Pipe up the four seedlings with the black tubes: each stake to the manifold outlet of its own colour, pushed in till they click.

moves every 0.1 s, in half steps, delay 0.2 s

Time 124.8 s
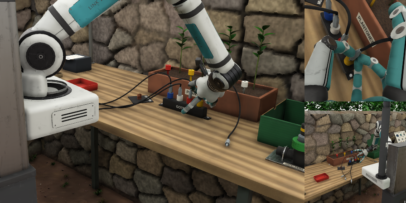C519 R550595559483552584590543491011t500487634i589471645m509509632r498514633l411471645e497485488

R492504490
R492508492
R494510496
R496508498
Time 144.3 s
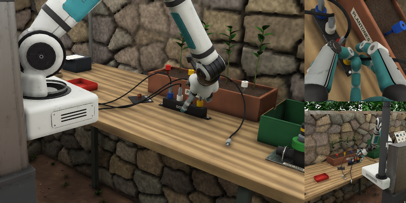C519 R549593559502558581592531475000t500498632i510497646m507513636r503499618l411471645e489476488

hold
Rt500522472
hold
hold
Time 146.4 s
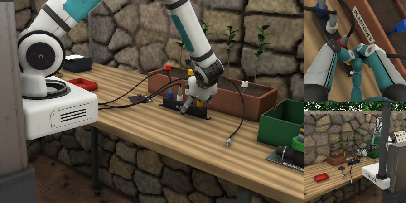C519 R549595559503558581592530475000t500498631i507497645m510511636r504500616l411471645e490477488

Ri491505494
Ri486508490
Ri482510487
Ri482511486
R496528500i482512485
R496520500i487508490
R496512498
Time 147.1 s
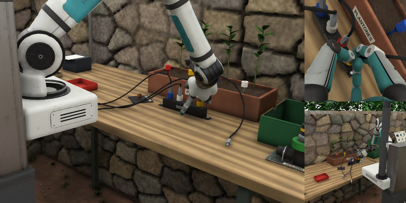C519 R549595559503558581592530475000t500498630i505497644m511511636r505500615l411471645e490478488

R498506498
R498500498
R498496498
R498496496
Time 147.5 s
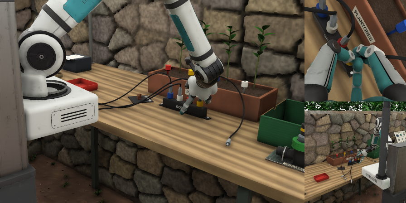C519 R549595559502559581592531475000t500499630i505497644m510511636r506500615l411471645e489477488

R498496496
hold
hold
Rt500505493i546485511m490487488r491504514l479493487
R498496494t500485505i596469494m484479477r496498508l483494490
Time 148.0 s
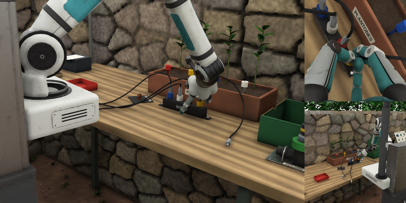C519 R549595559502559581592531475000t500499630i505498644m509511636r506500615l411471645e489477488

Rt500497497i592470493m480474466r500493502l493497496
Rt500501493i557482487m479474466r502492498l504501503
R492500494t500507489i515495493m481476469r504493495l506502504
Rt500505488i499500500m480476473r504495497l506502504
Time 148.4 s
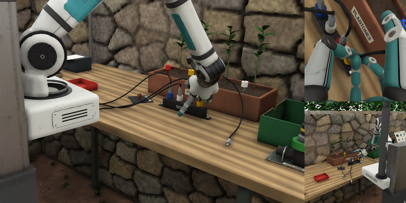C519 R550594559502559581592531475001t500489633i587471646m506507635r504496619l397466637e489477488

Rt500506488i496501502m481477476r507491499l506502504
Rt500506488i495502503m482480479r505494501l507502504
R486500494t500503494i493502503m485482481r500499507l507502504
R486498494t500499498i493502503m487485485r495504509l506502503
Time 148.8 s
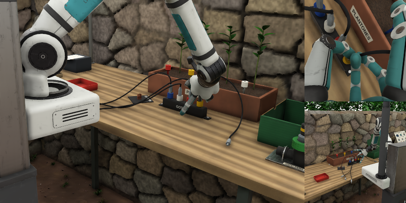C519 R550594559502559581592531475007t500488628i592470644m505504637r509489617l404469642e489477488

R486492486t500496500m490488488r493507511l506502503
R486484478t500493503i496502501m492491491r492509513
R486468464t500502504i527491482m503506493r484520513l479493485
R488454450t500501503m507510493r482523512l475492483
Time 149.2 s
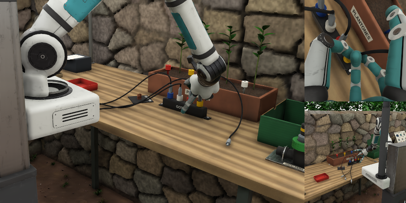C519 R550593558502559581592531475010t500485628i585472647m506506640r510488618l411471646e488476487

R496442440t500498502i525492484m510513493r482523509l480494486
R500442440m506507497r488516505l490497492
R500454450m502503500
R498466464t500498500
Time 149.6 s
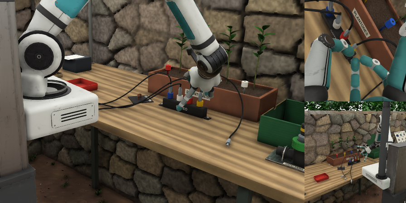C519 R548583546502559581592531475019t500482632i611464630m511516631r492511633l390464632e482470481

R498482480
hold
hold
hold
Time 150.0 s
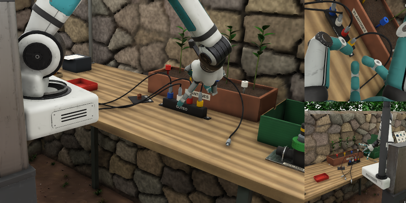C519 R548577540502559581592531475026t500479633i613463629m512517633r488516633l387463629e478466477

R486498504496498496500
R470500510492492488500
R444504522488482478500
R424510530482470466500
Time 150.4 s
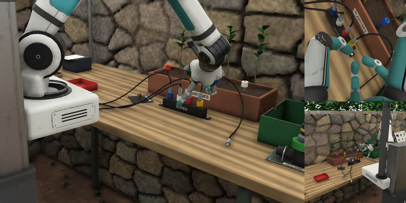C519 R547577540502560580592530475026t500479633i613463629m512517633r488517633l387463629e477466477

R406514536474458456500
R396516540472450452500
R392518540472444452500
R392520538472442454500
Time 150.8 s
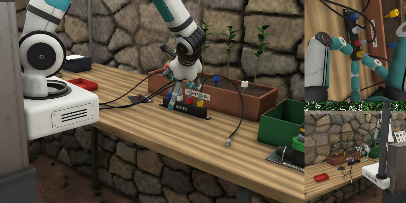C519 R532580546502570572600504494026t500479633i613463629m512517633r488517633l387463629e465460480

R392520536474440456500
R392520536474438460500
R394522534474434464500
R394524532474432466500
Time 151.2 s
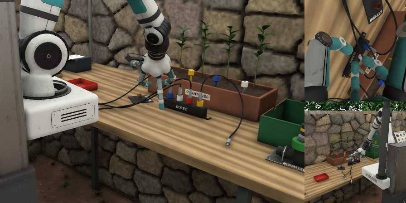C519 R504585555501584554584469546026t500479633i613463629m512517633r488517633l387463629e451456482

R392524532474432470500
R392526532474430474500
R394528530474428478500
R394528528474426480500
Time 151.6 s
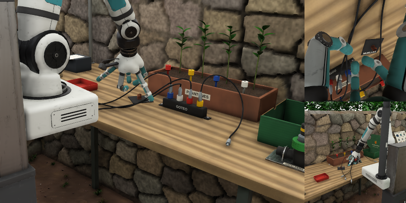C519 R480591563501593536540466586026t500479633i613463629m512517633r488517633l387463629e443455484

R394528526474424484500
R396530524474426488500
R408530520474436492500
R422528516478448496500
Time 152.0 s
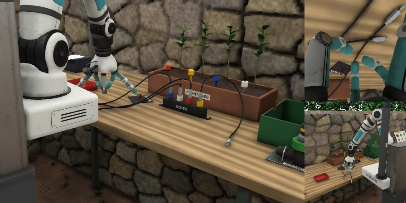C519 R456598569500599517482484597026t500479633i613463629m512517633r488517633l387463629e440457494

R444520510484466500500
R464514504490482502500
R484506500496492502500
hold
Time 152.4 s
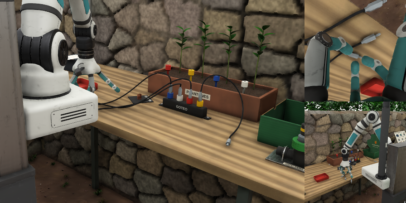C519 R441604572501600501450499586026t500479633i613463629m512517633r488517633l387463629e436462506

hold
hold
hold
hold
R502498498
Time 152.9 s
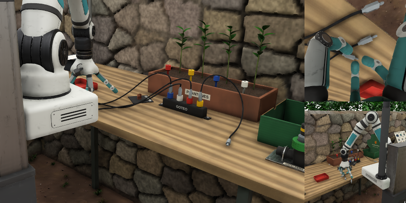C519 R440605572500600500448500585026t500479633i613463629m512517633r488517633l387463629e435462508

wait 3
R496506496
R490518496
R484532494498500500500
R482540494
